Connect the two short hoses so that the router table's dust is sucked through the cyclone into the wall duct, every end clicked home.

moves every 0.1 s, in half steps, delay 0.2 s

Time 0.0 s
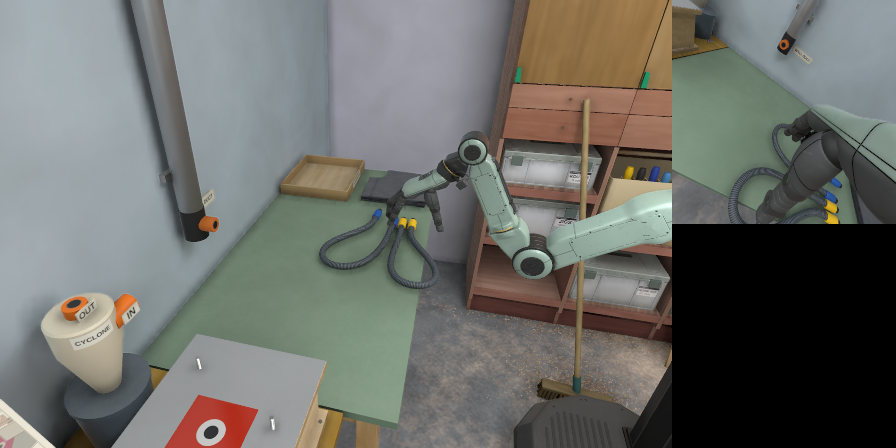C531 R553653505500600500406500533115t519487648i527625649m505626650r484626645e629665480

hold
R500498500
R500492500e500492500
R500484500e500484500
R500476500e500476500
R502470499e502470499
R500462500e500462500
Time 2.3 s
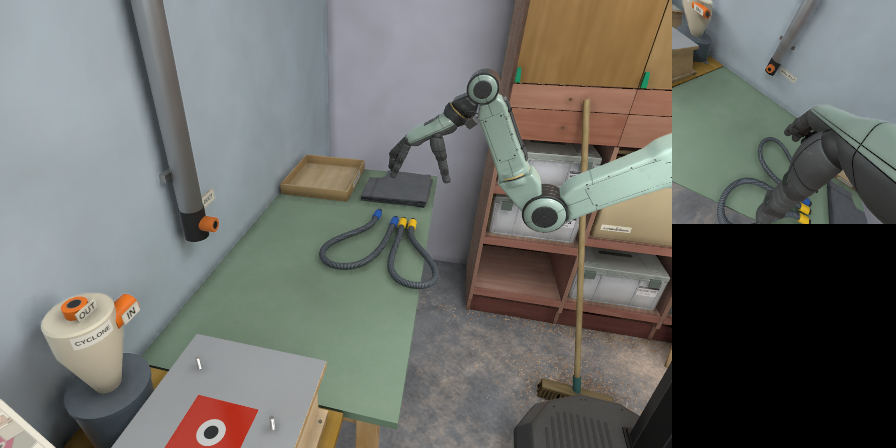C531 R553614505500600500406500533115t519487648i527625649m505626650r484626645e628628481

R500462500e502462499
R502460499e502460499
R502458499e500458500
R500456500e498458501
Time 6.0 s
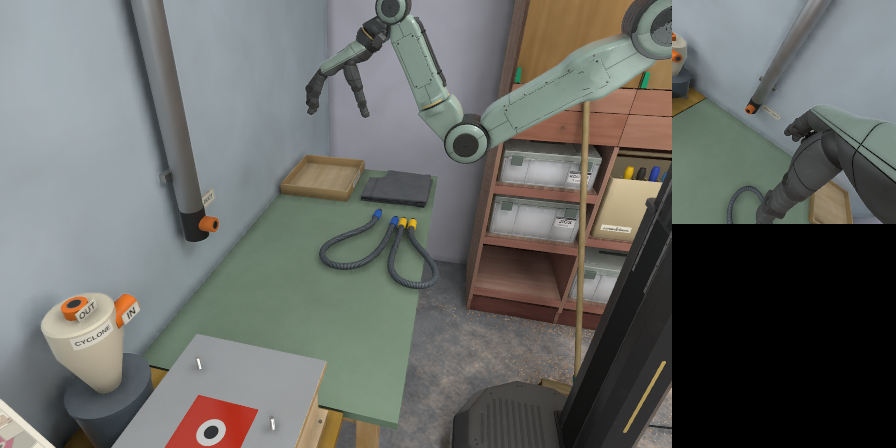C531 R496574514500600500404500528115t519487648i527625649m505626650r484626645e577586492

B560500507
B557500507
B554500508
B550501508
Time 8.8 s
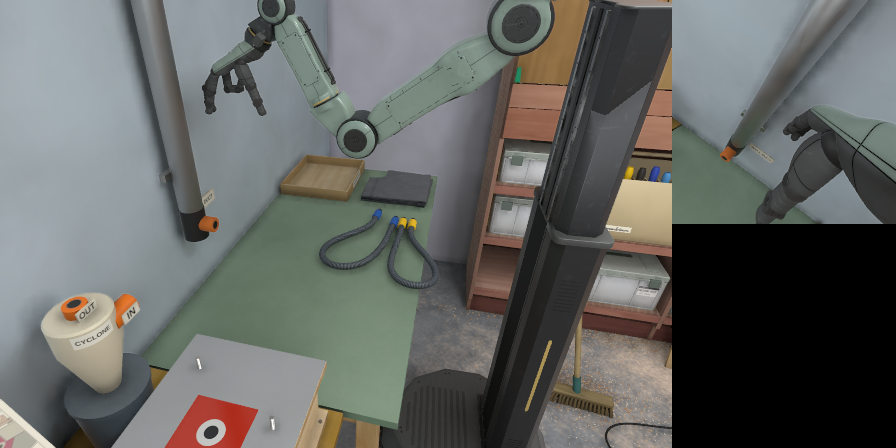C531 R435574519500600500403500523115t519487647i530625649m508626650r487548582e513586503

R526530519504526500500t500510500i500490500m500490500
R538542527504536500500t500510500i500490500m500489500
R548556536505544502500t500510500i500490500m500489500
R555564542507552501500t500511500i500489500m500489500
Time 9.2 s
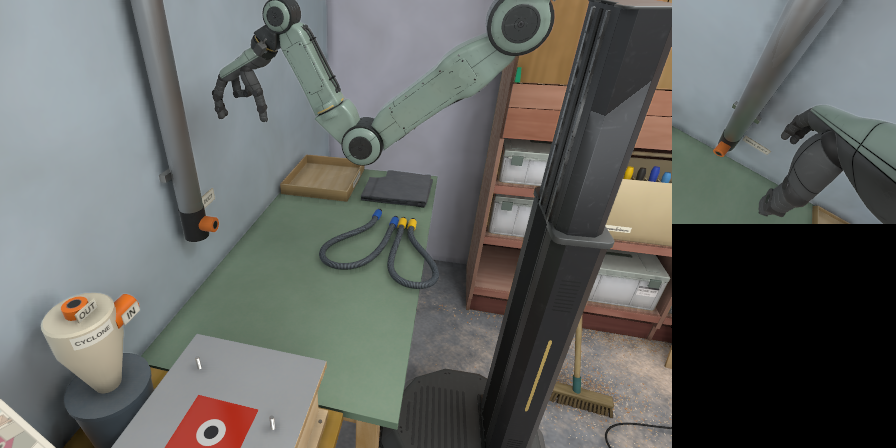C531 R439579522500600502407499537096t520498649i530611650m508615650r487548580e516590501

R561570546507558501500t500511500i500489500m500489500
R562572548508560503500t500511500i500489500m500489500
R562572548510560502500t500511500i500489500m500489500
R562572548510560502500t500510500i500495500m500490500
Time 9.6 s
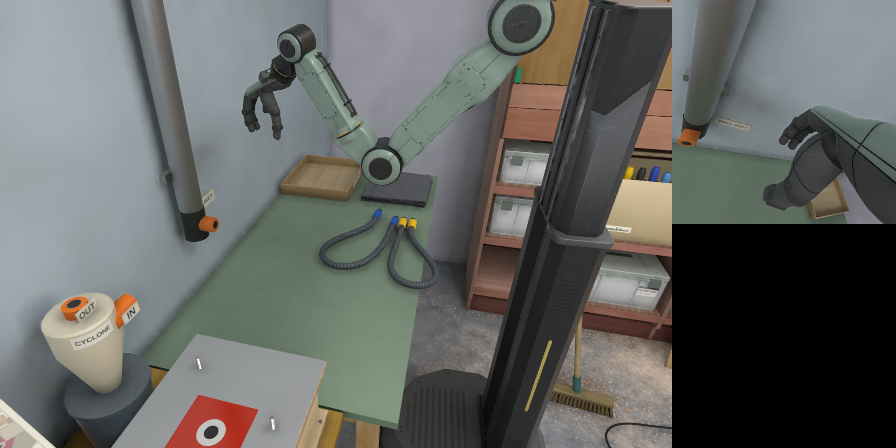C531 R452593532499600506430495571069t520511649i530597650m508601650r487548580e528602497

R562574548509560505500t500508500i500496500m500495500
R562574548509558505500t500502500m500496500
R562574548509558505500t500499500m500499500
R562574548509560507500t500505499i500496499m500495499r500500498
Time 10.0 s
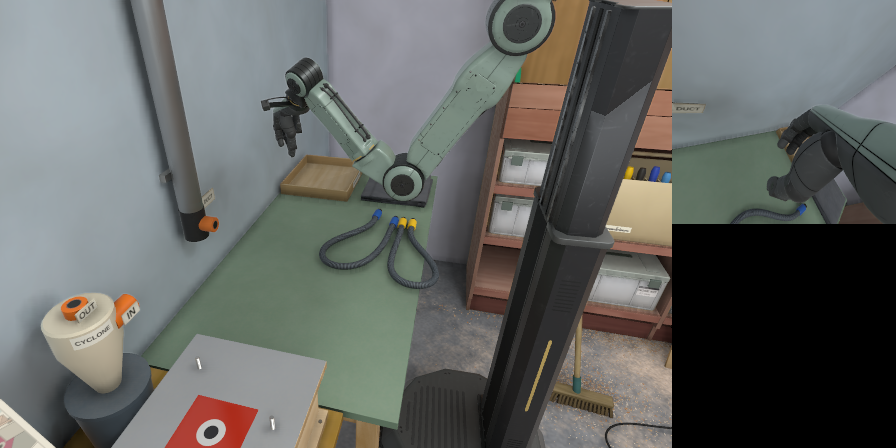C531 R465609543499599512469489594048t520522649i530589650m508590650r487548580e541611493

R562572548510560509500t500502500i501500500m500499500r499500500
R562574548508560509500
R562574548508558509500r500500501
R562572548508558509500i500501500m500501500
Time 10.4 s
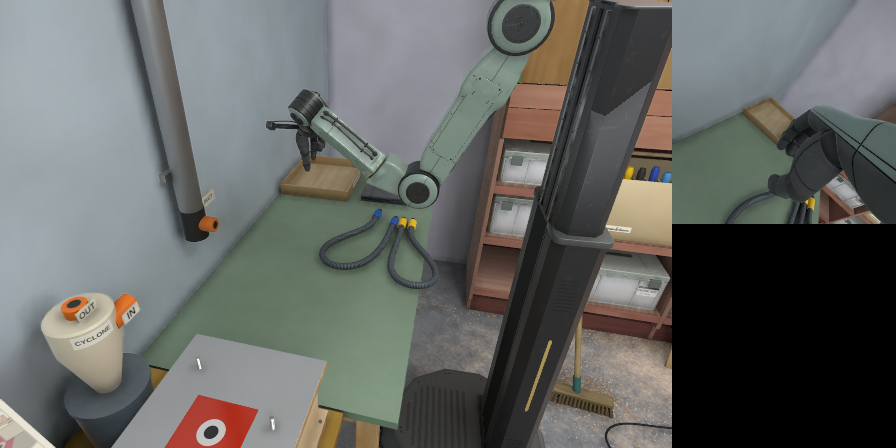C531 R479625554500598518514482597043t520525648i531587650m508587650r486548579e550616491

R562572548507558512500
R562572548507558512500
R561572546507558512500
R561570546508558514500
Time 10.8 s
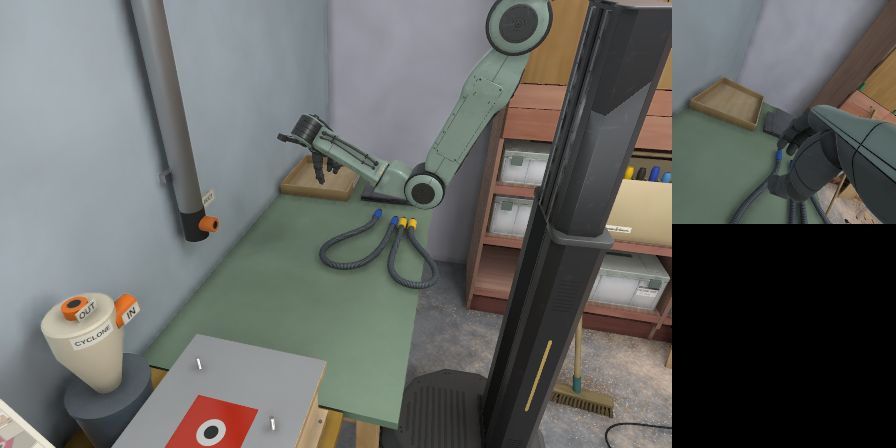C531 R493642565500597523556481580046t520524649i531589650m508588650r487548580e555618493

R560570548509556516500
R560570548509556516500
R561570546507556517500
R561570546508556518500
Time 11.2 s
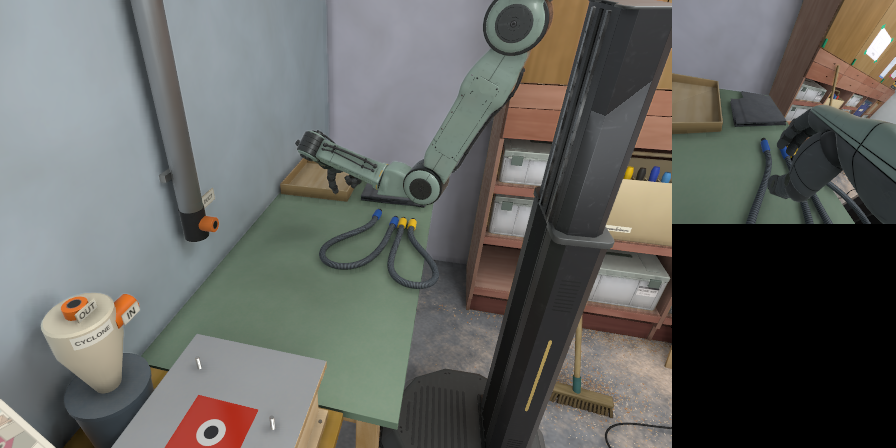C531 R507658576501596529587485547046t520524649i531589650m508588650r487548580e556617498

R561570546509556520500
R561570546508556518500
R558568545508552518500
R552560541508548518500
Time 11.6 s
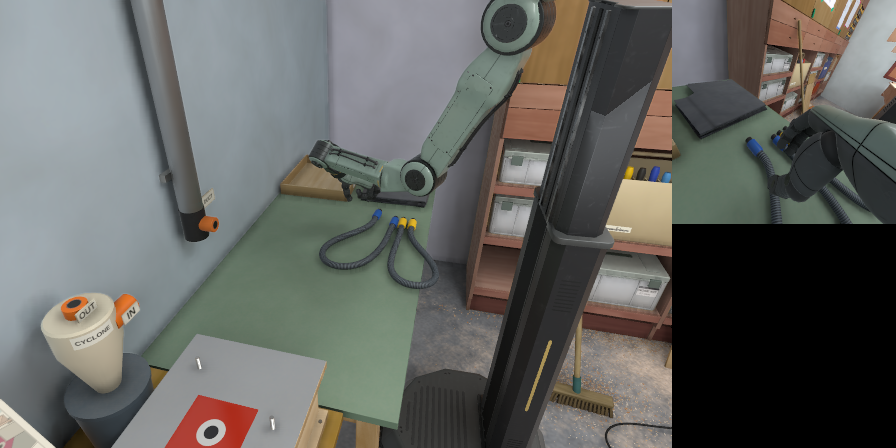C531 R520674586501594534600497505046t520524649i531589650m508588650r487548580e556615506

R545550533507540517500
R534538524505530511500
R524524516501520508500
R513512510501512506500
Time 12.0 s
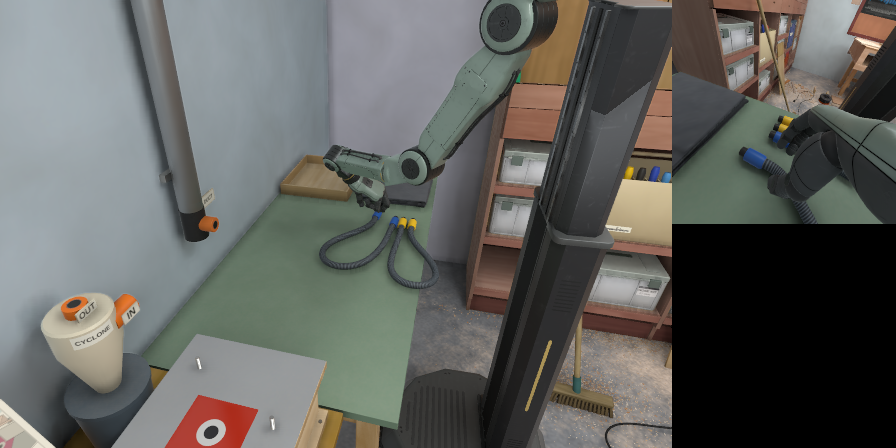C531 R532687595502592539595510471046t520524649i531589650m508588650r487548580e556612515

R504506505
hold
hold
hold
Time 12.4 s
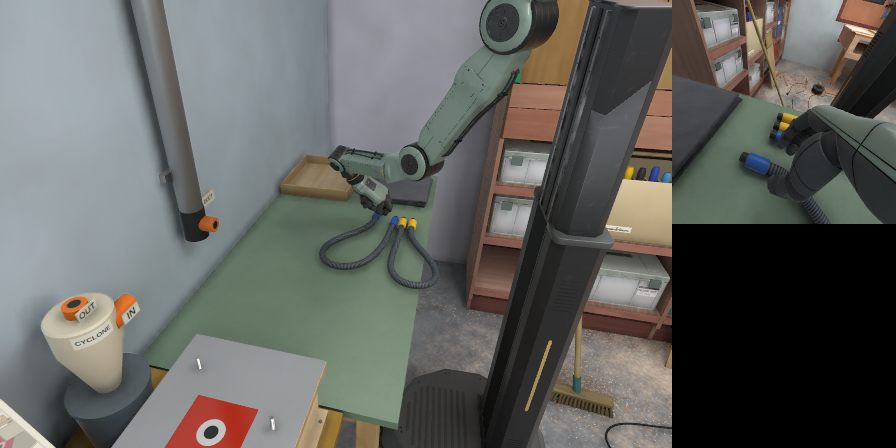C531 R534690597502592539592514464046t520524649i531589650m508588650r487548580e556611519

hold
R503504507
R505510517500498500500
R508518529500494500500
R511528536500494500500
R510530533500496500500
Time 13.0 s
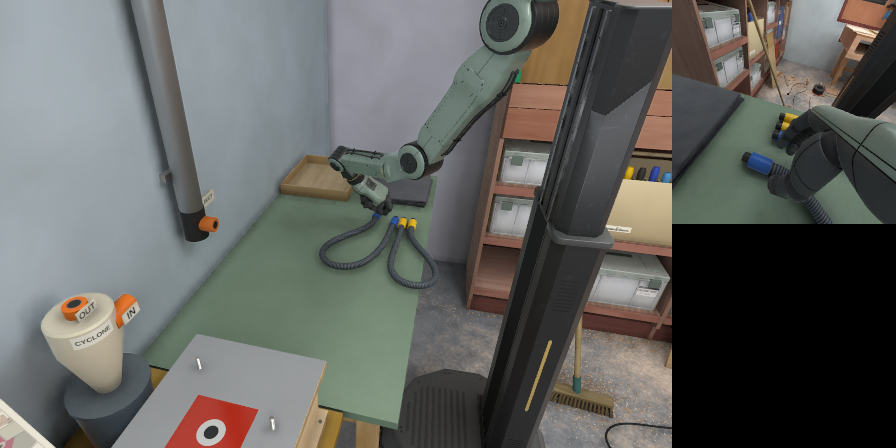C531 R534691599501592539592514464046t520524649i531589650m508588650r487548580e555610520

R508530523500496500500
R503530512
R499526503t500502500i500498500m500498500
R499518498t500505500i500495500m500495500
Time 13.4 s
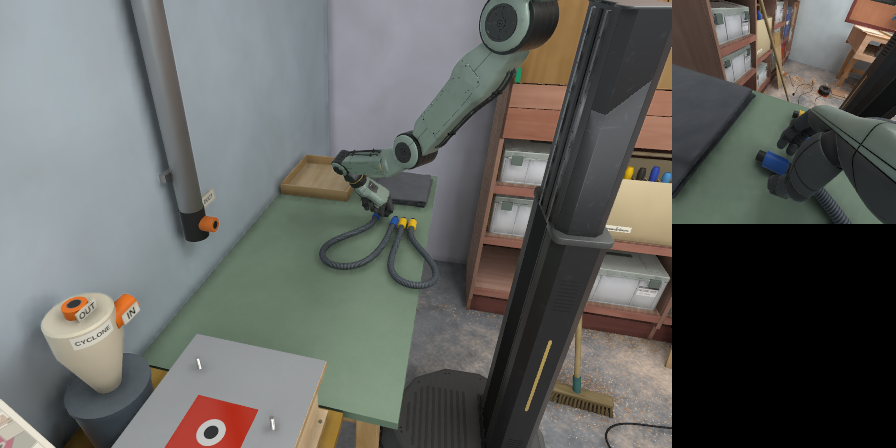C531 R537697606500592539594514468046t520524649i531589650m508588650r487548580e553605527

R499512498t500505500
R500506500t500505500i500495500m500495500
R500504500t500504500i500495500m500496500
Rt500504500i500495500m500496500
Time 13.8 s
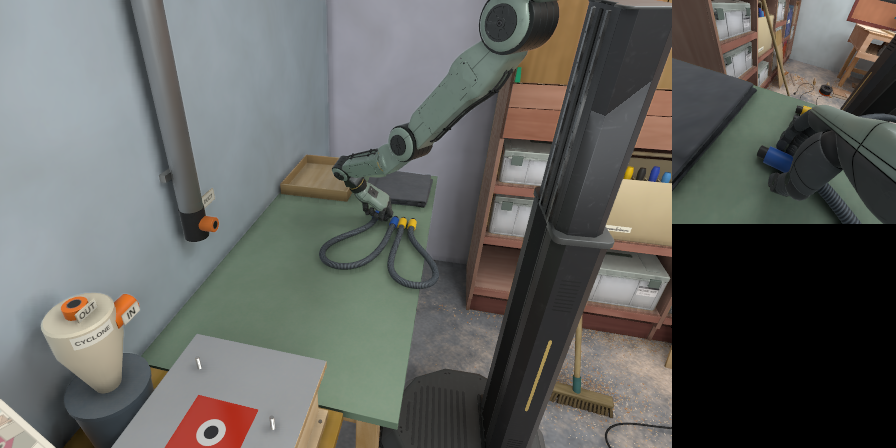C531 R536702606500592539594514468038t520528649i531585650m508584650r487548580e550602531

R498506501t500504500i500495500m500496501
Rt500504500i500495500m500496501
Rt500505500i500495500m500497501
Rt500505499i499497499m500499500
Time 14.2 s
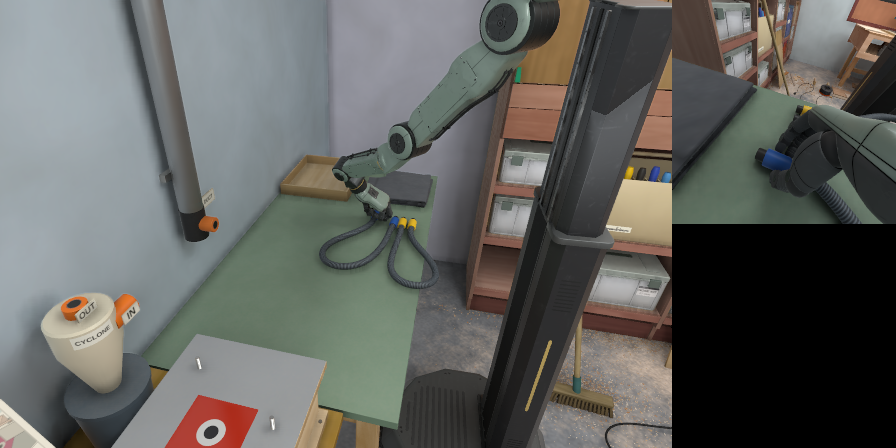C531 R537702606500592539594514468028t520532649i531579650m508580649r487548580e549601532

Rt501517495i499493497m499494497r500501497
Rt502528490i498488495m499489495r500500496
Rt503531489i498485495m499487495
Ri498484495m499486495r500500497
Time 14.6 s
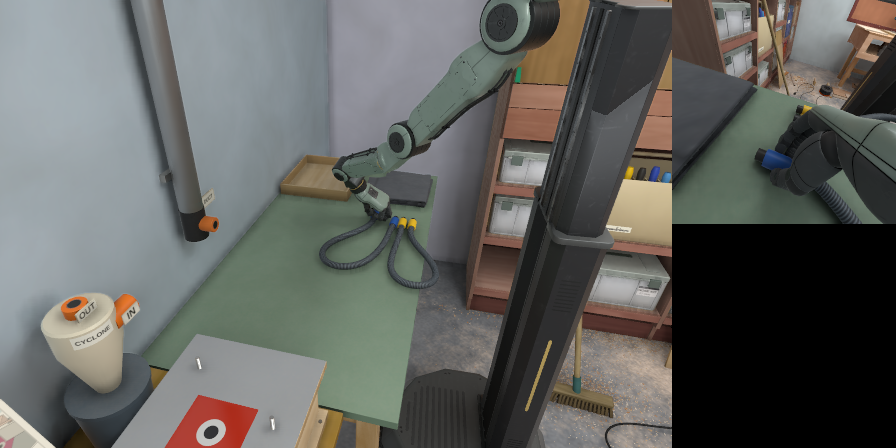C531 R537702606500592539594514468023t520535649i531577650m508578649r487549578e549600532

R499498498r500500497
R498490496500498500500r500500497
R490478491499494498500t503527491i497486496m499488496r500501497
R478466483498488496500t502521493i498490497m500491496r500501497
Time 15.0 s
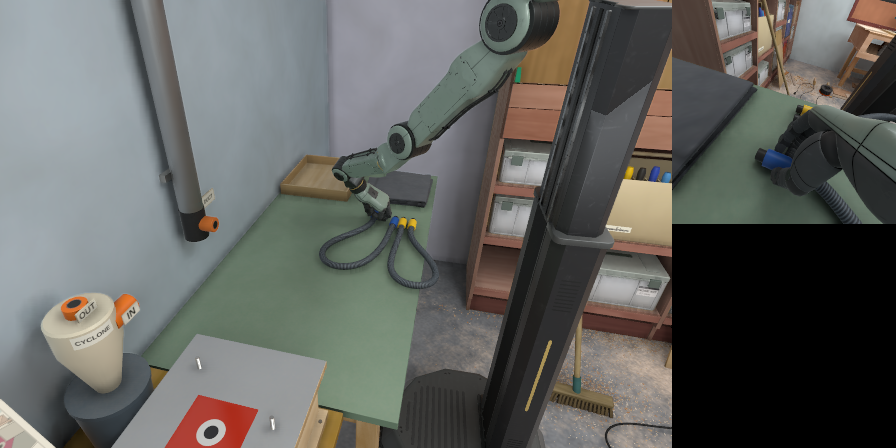C531 R536702606500592539594514468022t520536648i531576649m508577649r487549574e549601532

R464456472498482494500m500491497r500501497
R453452461495474493500t502524492i498487496m500489496r500501497
R440450452493466490500t502527491i498486496m499488495r500501497
R431448447493460490500t503530489i498484495m499486494r500501498
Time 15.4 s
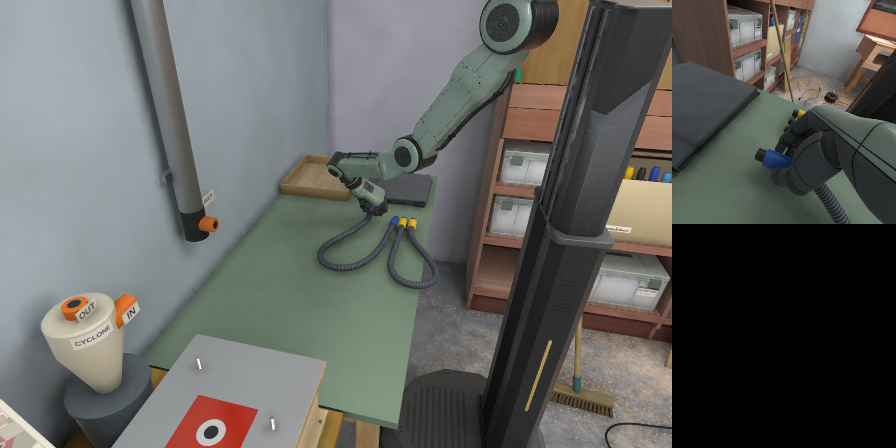C531 R530694601498593537597510479023t520535648i531577650m508578649r487550570e552607523

R425448443493458490500r500502499
R425450441493458490500
R424452439492456491500
R426452438492456492500
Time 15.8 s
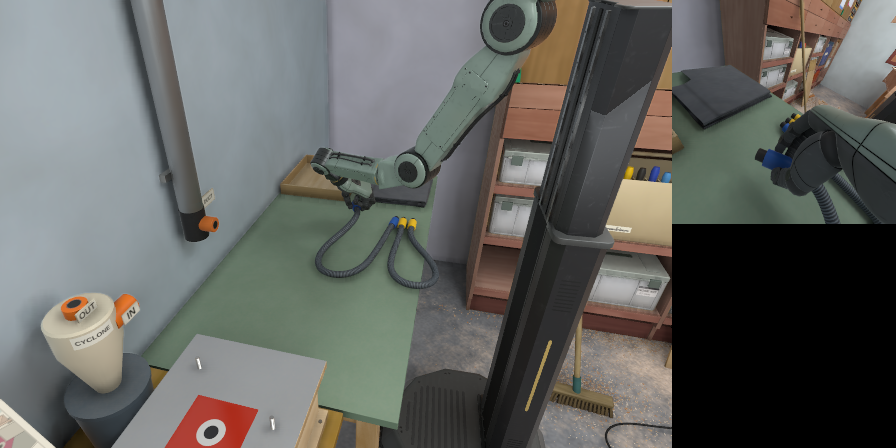C531 R515682589495595532600502509022t520536648i531576650m508577649r487552568e552612511

R427454438492456492500
R425454436493456494500
R427456436493456494500
R429456435496456495500
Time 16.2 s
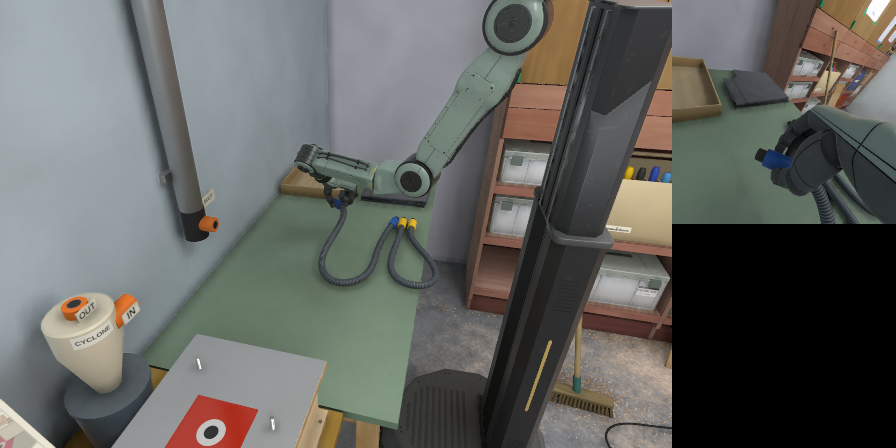C531 R498672575492597524591497541022t520536648i531576650m508577649r487552568e551614503

R430458432497456497500
R431460430495456498500
R432460429495456498500
R432462427495456498500
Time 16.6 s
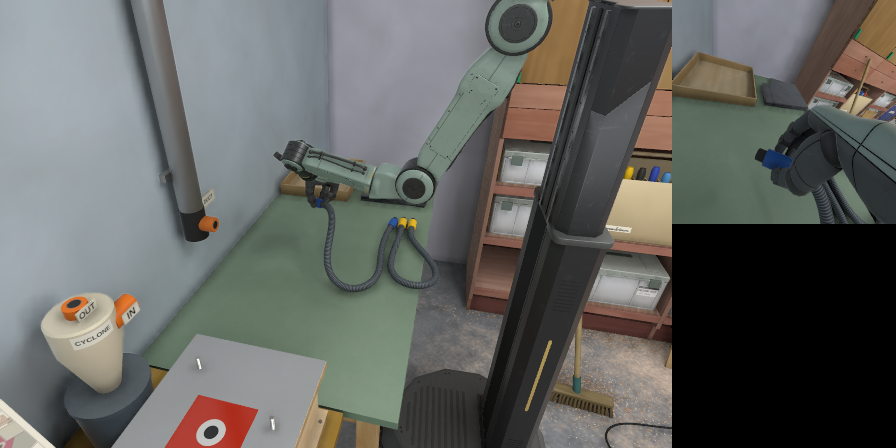C531 R482662559489598518572496570022t520536648i531576650m508578649r487552568e550615495

R433466424496456500500
R435466424496456500500
R436468423496454502500
R437470420497456503500
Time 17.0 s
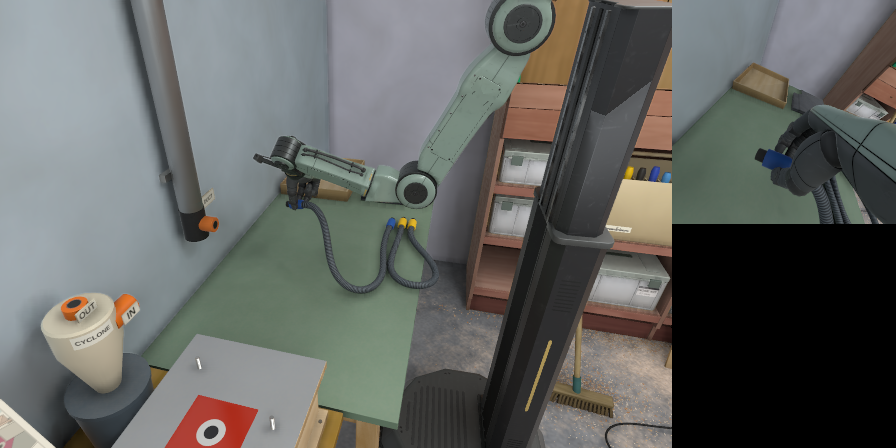C531 R467654542486598510544497590022t520536648i531576650m508578649r487552568e548615490

R439472418497456503500
R439474418497456503500
R440476417497456503500
R441478414498456505500
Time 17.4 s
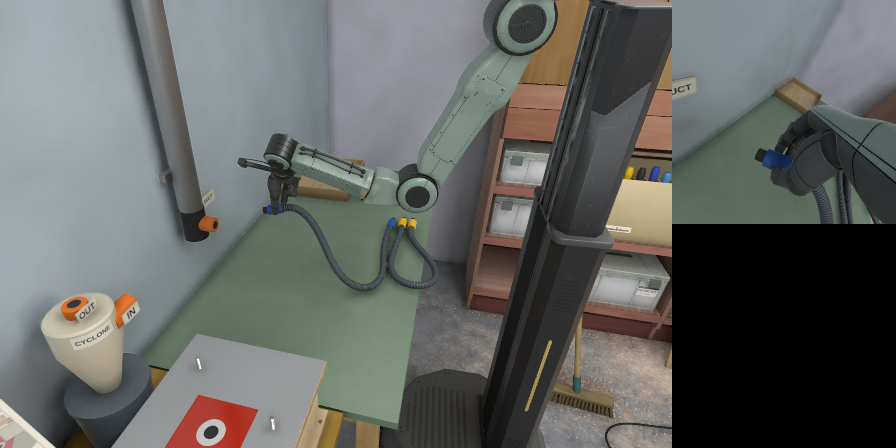C531 R453647524482598503511499599022t520536648i531576650m508578649r487552568e547615484

R443480413499456507500
R445482413499458507500
R447482412499458507500
R446484410499458507500
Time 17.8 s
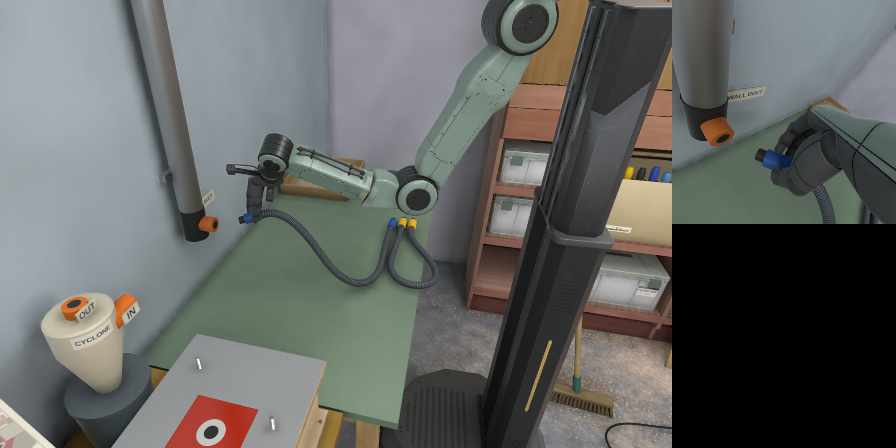C531 R440643504479598496477499597022t520536648i531576650m508578649r487552568e545614480

R448486409498458510500
R448488409498458510500
R450490408499460509500
R451490406500460511500
